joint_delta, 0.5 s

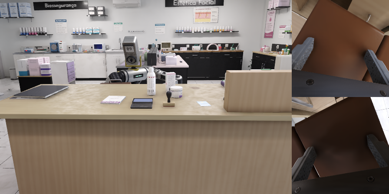R joints -51 6 87 110 -38 104 24, 82 -422 796, 82 57 -8, -17 12 -98, 91. L joints 80 20 -106 122 -33 -9 -148, 255 -177 794, -11 -98 -15, 25 -17 95, 90. Torso joints 190. Camera 1740 -1332 1305, -73 63 -26, 66 75 -2

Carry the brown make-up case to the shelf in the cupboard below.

R500498499522506492508501 L509484503503506498504500 T448
